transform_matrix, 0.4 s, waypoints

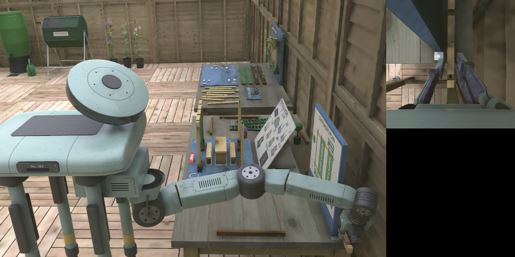R 923 68 40, 1 47 -88, 100 -1 0, 26. Base. Camera 480 -1097 962, -7 92 -39, 100 6 -4
matrix: 0.003 1.000 0.006 0.923 0.882 -0.005 0.471 0.068 0.471 0.004 -0.882 0.040; gripper: 0.026
base: 0.000 0.000 0.000

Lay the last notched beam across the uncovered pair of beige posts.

matrix: 0.003 1.000 0.009 0.923 0.883 -0.006 0.470 0.068 0.470 0.006 -0.883 0.029
